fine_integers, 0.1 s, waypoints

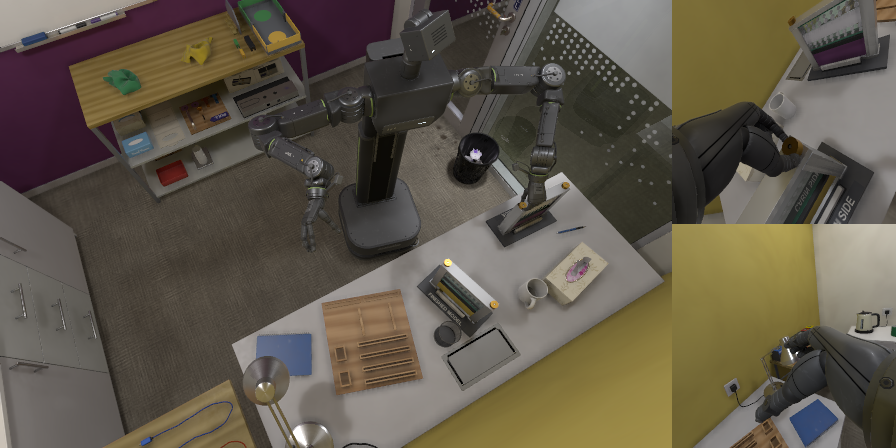R 561 -402 1296, 80 28 -53, 47 -84 27, 81, tips 13 -10 103, 18 89 104, 3 90 105, -11 90 102, -24 88 86. L 465 377 987, -2 1 -100, -98 18 2, 11, tips 14 -22 104, 13 -55 105, 5 -36 56, -8 -33 51, -17 -33 46. Base. Camera 993 -452 2291, -43 8 -90, 23 97 -2
56149,-40240,129638,-25913,-8817,-15211,8060,1255,-1037,10329,1775,8901,10426,331,8964,10527,-1054,8992,10217,-2363,8787,8575,46522,37720,98717,20065,-24056,-352,1077,1434,-2236,10397,1260,-5525,10461,538,-3620,5593,-795,-3324,5098,-1726,-3315,4589,0,0,0

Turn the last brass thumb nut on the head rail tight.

56157,-40152,129658,-25897,-8856,-15187,8060,1252,-1034,10330,1776,8898,10428,330,8961,10529,-1056,8989,10218,-2364,8785,8576,46729,37823,98723,11368,-29233,-117,0,1483,-4259,9792,1559,-3627,9863,536,-3621,5382,-792,-3418,4836,-1726,-3315,4389,-51,45,9
